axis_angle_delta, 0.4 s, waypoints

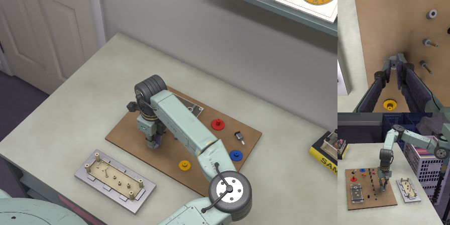R 671 240 34, 0 0 -100, 99 14 0, 10. Base. Camera 148 -277 1148, 46 40 -80, 66 -75 1

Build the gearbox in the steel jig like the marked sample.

position: 0.0 0.0 1.0; rotation: -0.92 0.37 0.12 0.3; gripper: 0.0
base: 0.0 0.0 0.0
